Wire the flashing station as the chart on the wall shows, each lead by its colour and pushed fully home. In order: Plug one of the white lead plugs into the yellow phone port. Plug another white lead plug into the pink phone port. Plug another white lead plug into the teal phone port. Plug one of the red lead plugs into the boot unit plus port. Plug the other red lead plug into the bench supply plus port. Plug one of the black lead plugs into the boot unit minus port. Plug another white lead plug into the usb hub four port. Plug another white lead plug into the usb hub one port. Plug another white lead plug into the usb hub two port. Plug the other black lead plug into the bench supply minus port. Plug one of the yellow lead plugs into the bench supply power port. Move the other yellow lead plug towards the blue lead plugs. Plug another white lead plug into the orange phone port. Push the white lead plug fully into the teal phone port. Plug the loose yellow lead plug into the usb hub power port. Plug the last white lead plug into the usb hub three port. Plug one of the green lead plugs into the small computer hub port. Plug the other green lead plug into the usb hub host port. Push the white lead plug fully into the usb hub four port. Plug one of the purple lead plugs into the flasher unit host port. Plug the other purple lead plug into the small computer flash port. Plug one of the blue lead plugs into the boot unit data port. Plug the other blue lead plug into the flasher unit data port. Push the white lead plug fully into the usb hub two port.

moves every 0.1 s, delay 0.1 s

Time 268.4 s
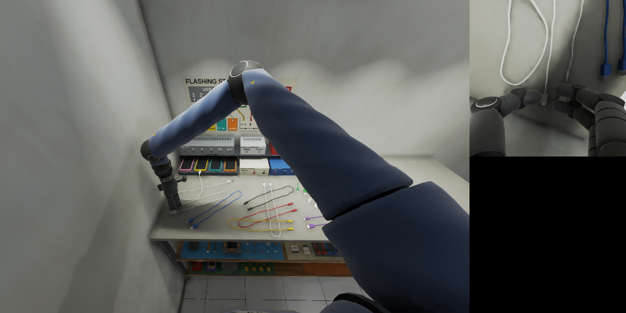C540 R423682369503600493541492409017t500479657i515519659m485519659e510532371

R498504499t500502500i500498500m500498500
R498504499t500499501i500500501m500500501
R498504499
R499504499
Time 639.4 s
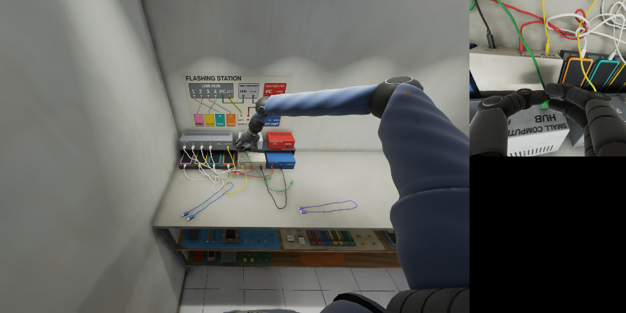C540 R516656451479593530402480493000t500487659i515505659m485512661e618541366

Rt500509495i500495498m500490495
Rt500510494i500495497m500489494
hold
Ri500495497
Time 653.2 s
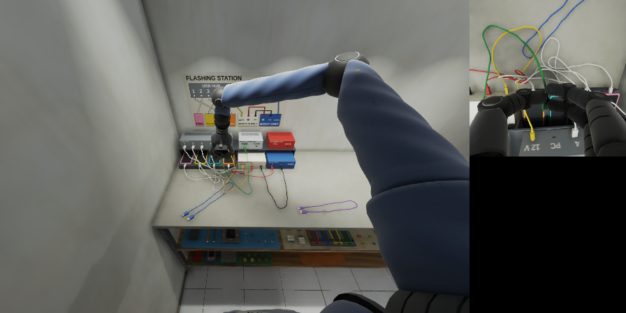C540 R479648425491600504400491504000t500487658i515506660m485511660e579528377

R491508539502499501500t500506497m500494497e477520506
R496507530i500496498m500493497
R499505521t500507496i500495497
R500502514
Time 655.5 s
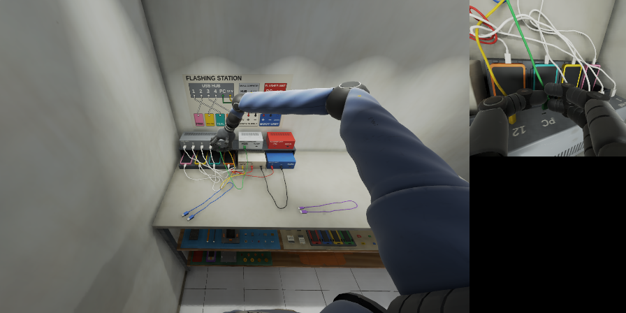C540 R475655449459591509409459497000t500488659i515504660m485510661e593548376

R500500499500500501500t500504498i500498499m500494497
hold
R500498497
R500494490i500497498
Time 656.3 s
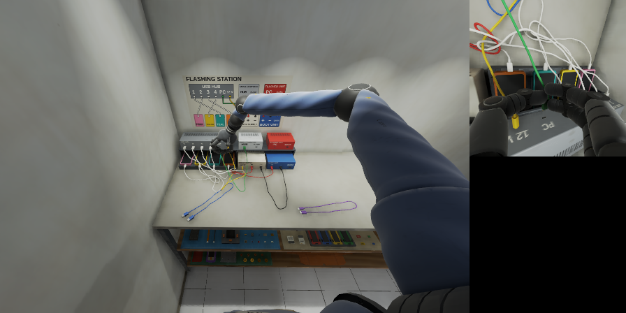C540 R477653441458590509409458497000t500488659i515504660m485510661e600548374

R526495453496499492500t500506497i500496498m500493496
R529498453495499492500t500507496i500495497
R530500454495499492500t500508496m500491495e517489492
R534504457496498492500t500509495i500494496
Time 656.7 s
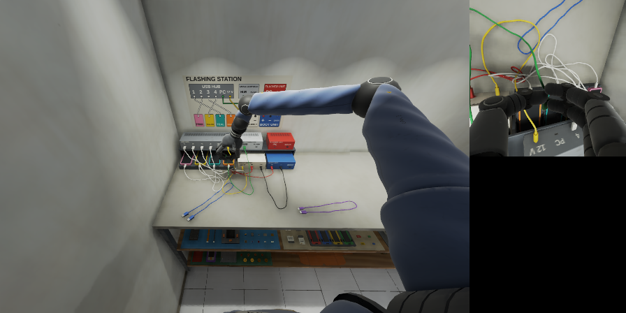C540 R488651422467594505405467498000t500488658i515504660m485510661e609542370

R539510462496497492500t500510494i500493496m500490494
R542517470497497493500
R544523476498496494500e523506489
R544524478499496495500t500508495i500494496e526506487
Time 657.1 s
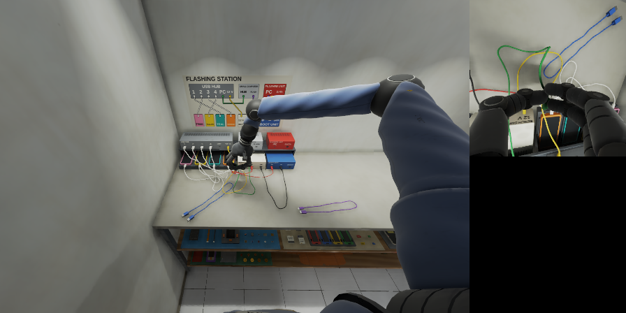C540 R505656406477597500403477496000t500488659i515504660m485510662e620540366

R541523479500496496500t500507496i500495497m500491495e526509486
R536520482500497496500t500505497i500497498m500494496e521510488
R530516486500498497500e518507489
R521511490500498498500m500493496
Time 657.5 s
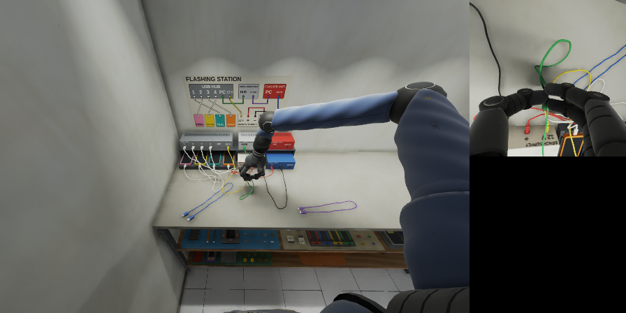C540 R523667398483599499402483491000t500488659i515504660m485510662e630543360

R514508492499498498500m500494496
R507503495
R502500498500500499500
hold
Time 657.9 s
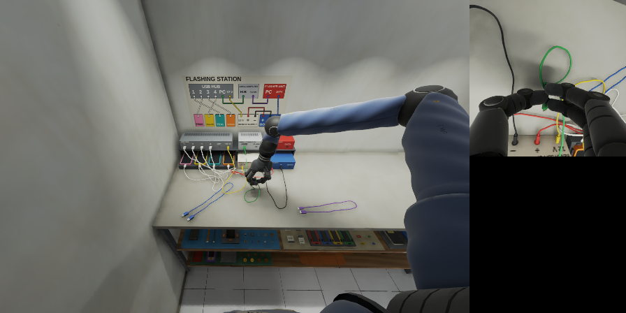C540 R530671394485599498402485489000t500488659i515504660m485510662e635544357

hold
hold
hold
hold
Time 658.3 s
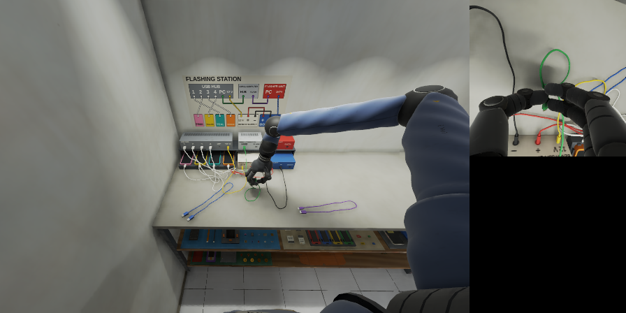C540 R531671394485599498402485489000t500488659i515504660m485510662e635544357

R507500500500504500500
R516502500500509501500
R526505501500513501500
R532506502501516501500e529506479
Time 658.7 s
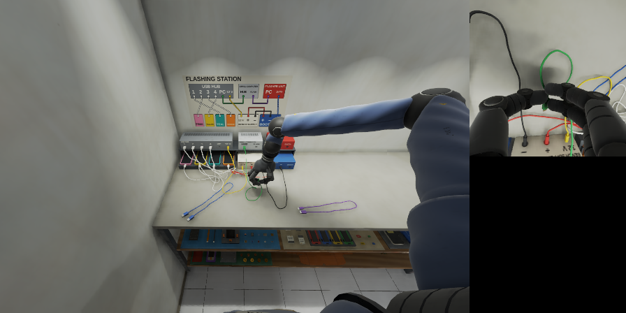C540 R536672395485599499401485498000t500488659i515504660m485510662e638545355

R534506502501518501500
R533506502501518501500
R532511502500517501500i500496498m500493496
R530515504500515501500i500497498
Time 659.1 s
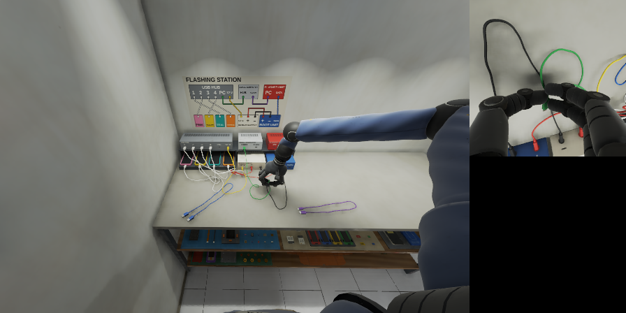C540 R550676397483599504404483524000t500488659i515504660m485510662e650550346

R526519505501513500500
R520520504501510500500e509510492
R511517502501506500500e503507497
R504512500t500504498m500494497
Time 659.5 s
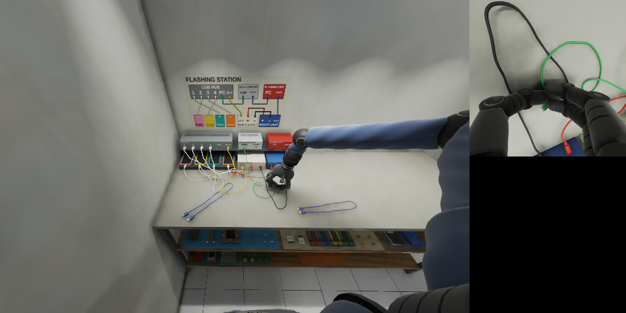C540 R561685399484598507410482540000t500488659i515504660m485510662e656554340

R501506499t500500498i500502499m500498497
Rt500493500i500512500m500506498
Rt500489500i500517500m500512498
R499498499t500489501i500515501m500512500
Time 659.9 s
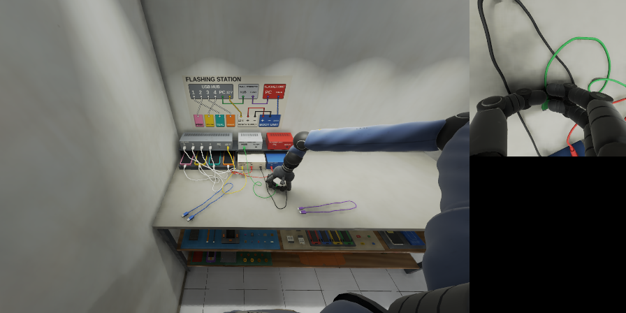C540 R562688399484598508411482541004t500485658i515510659m485513660e657555339

hold
hold
Rm500501500
hold
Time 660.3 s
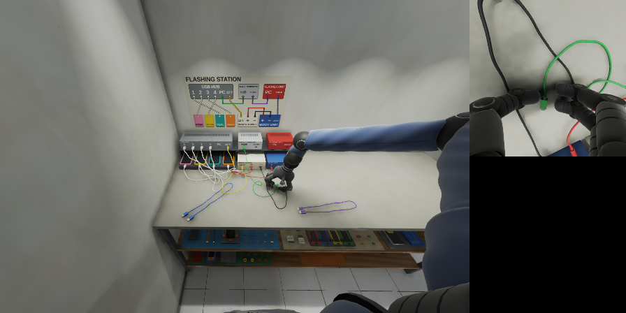C540 R562687399484598508411482541024t500476659i515522660m485523660e657555339

hold
hold
hold
hold
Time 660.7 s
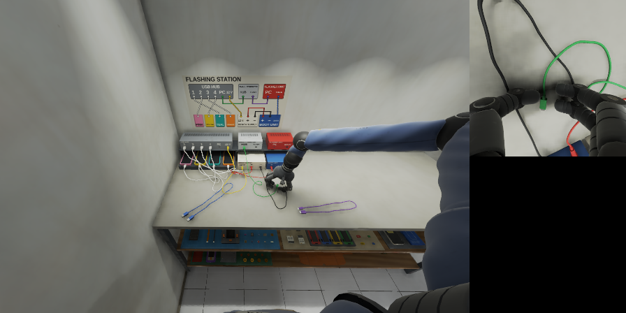C540 R562687399484598508411482541024t500475659i515522660m485523660e657555339

hold
R499499498498500497500t500502500i500499500m500499500
R500499498496499493500t500505498i500496499m500497499
R500499498496498490500t500502499i500499499m500499499
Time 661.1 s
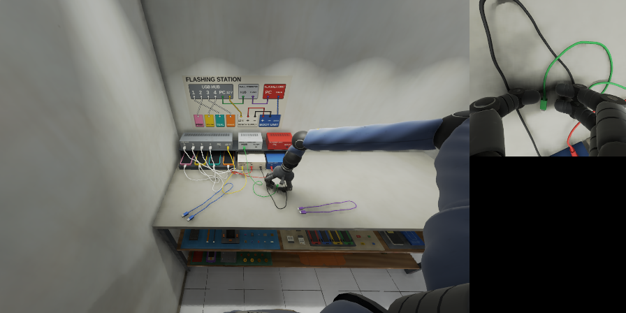C540 R562688399487599506410485541023t500476659i515522660m485522660e655555341

R500498498496497489500t500505498i500496498m500496498
R500498498496498491500t500500501i500499500m500499500
R500499499498499495500t500503499i500496499m500497499
R500500499t500499501i500501501m500500501
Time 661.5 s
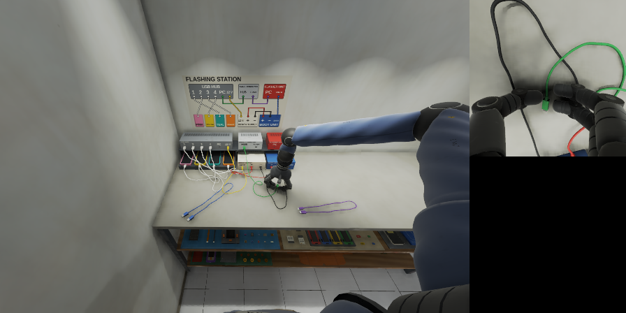C540 R563688398499600500408499539016t500480658i515519659m485520659e646553349

hold
R499500499
Rm500500501
R499500499
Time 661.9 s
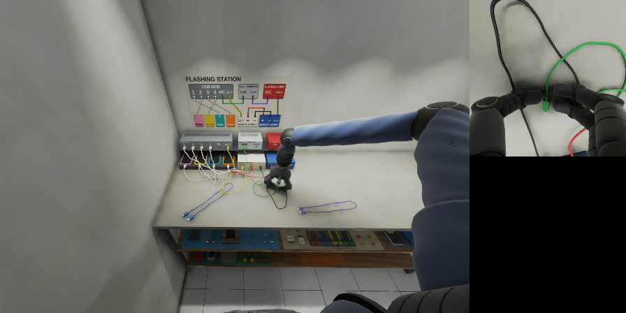C540 R563689398500600500408500538017t500480658i515519660m485519659e645553350

R499500499
hold
R500500498
R500501498
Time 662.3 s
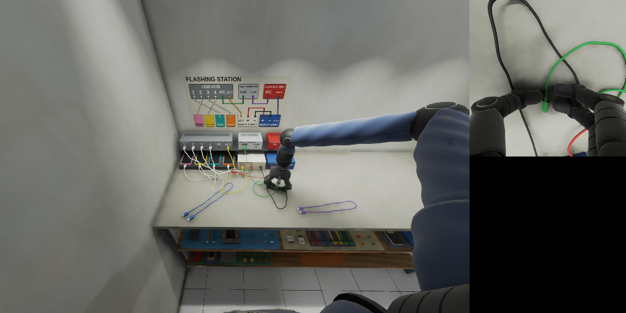C540 R563689398500600500408500538017t500480658i515519660m485519660e645553350

R499498499
hold
hold
hold
hold
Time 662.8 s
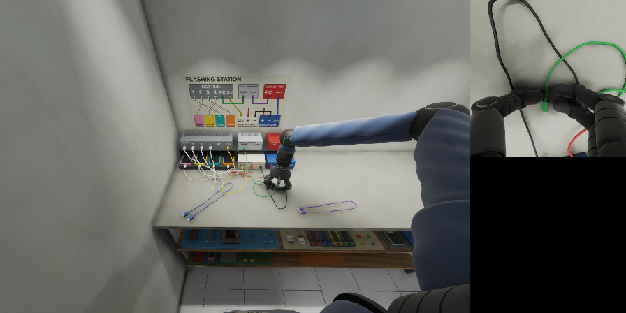C540 R563689398500600500408500538017t500480658i515519660m485519660e645553350

hold
R500499498
R501498498t500504500i500496500m500496500
Rt500505500m500495500
Ri500495500m500495500
Rt500503500i500495500m500495500
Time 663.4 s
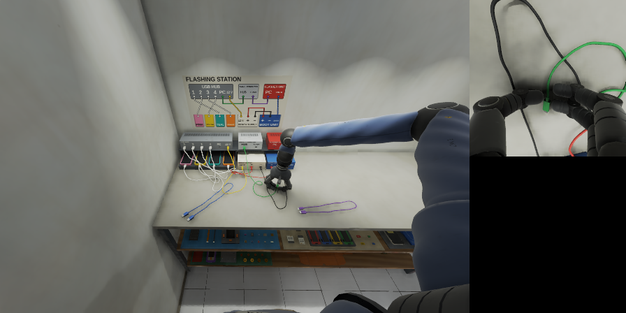C540 R563689398500600500408500538011t500483658i515517660m485516660e645553350

Rt500503500i500495500m500495500
Rt500503500i500495500m500495500
Rt500498500i500495500m500500499
Ri500495500m500501499
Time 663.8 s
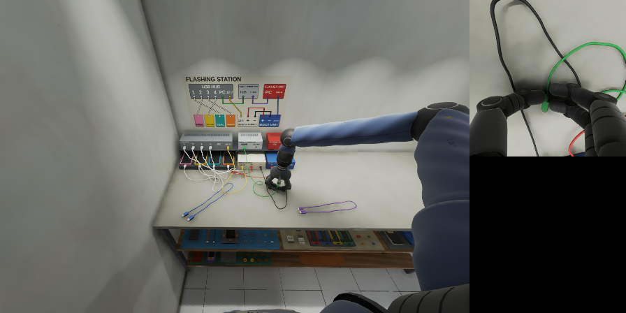C540 R563689398500600500408500538004t500485659i515511660m485512661e645553350

Rt500504498i500499499m500496498
Rt500509496i500497497m500493497
Rt500511495i500495496m500491496
Rm500491496
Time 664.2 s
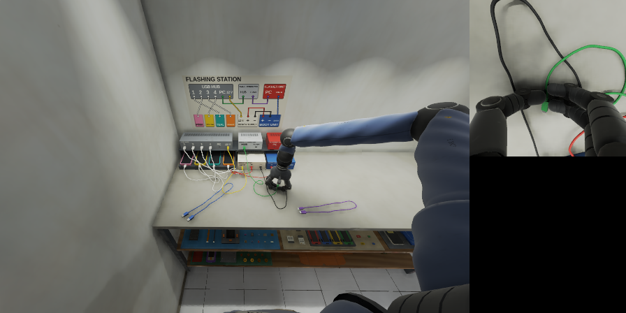C540 R563689398500600500408500538001t500486658i515508659m485511660e645553350

hold
Rt500508496
Ri500496498
R499497499m500490496
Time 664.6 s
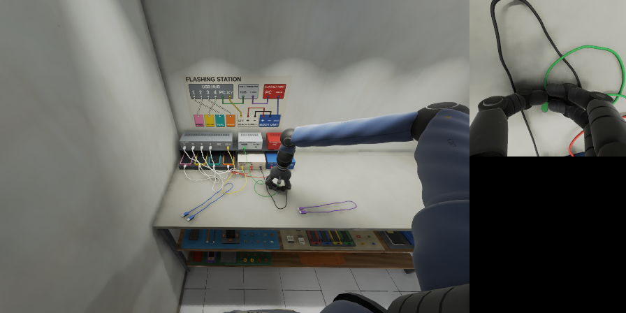C540 R563689398500600500408500538000t500488658i515506658m485511660e645553350

R499489499t500508495
R498478499500499500500
R489467498500498499500
R477460497500496498500t500505497i500498499m500494497e488482509
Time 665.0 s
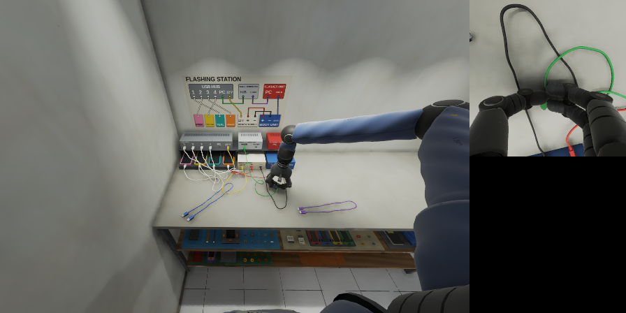C540 R563683398500600500407500538000t500489657i515506658m485509660e646551349

R464457498500494497500t500502499i500499500m500496498e475477518
R456458498500492496500e467475523
R449462498501491496500e457476527
R445467499501491496500t500502499i500499500m500497499
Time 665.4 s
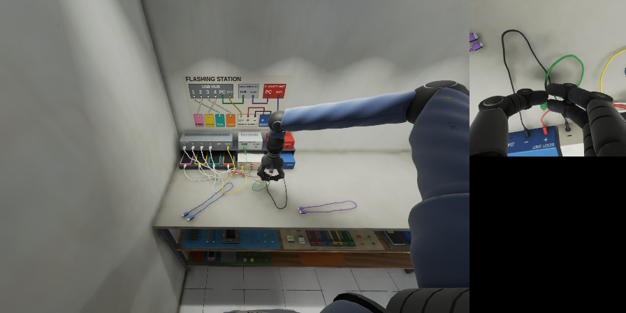C540 R547665398504600502404503528000t500488658i515507659m485509660e637541355

R442472501501490495500
R442476501501490495500
R440479503502490496500e440485524
R440480507502490496500e438483521
